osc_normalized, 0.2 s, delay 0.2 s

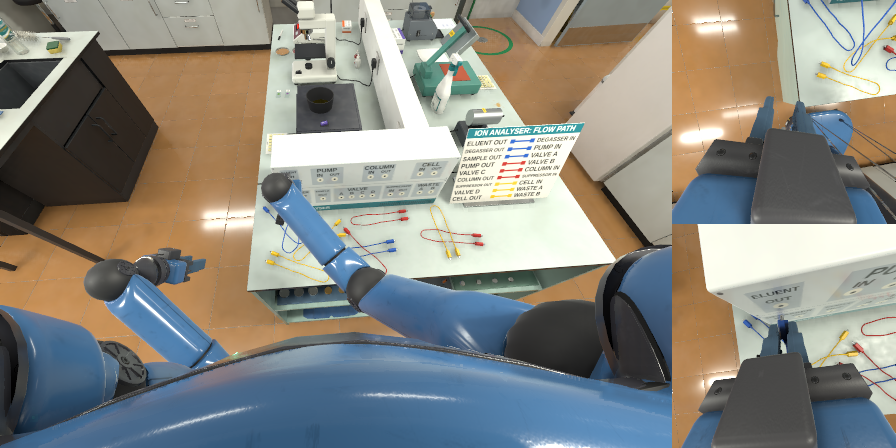R 621 106 1008, 60 0 -80, 0 -100 0, 14. L 377 359 1027, 47 -14 -87, -29 -96 0, 30. Base. Camera 97 -5 1670, 50 -4 -87, -8 -100 0

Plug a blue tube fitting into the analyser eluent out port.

[0.013, -0.001, 0.003, 0.001, 0.006, 0.000, 0.99, 0.000, 0.000, 0.000, 0.000, 0.000, 0.000, 0.37, 0.000, 0.000, 0.000]
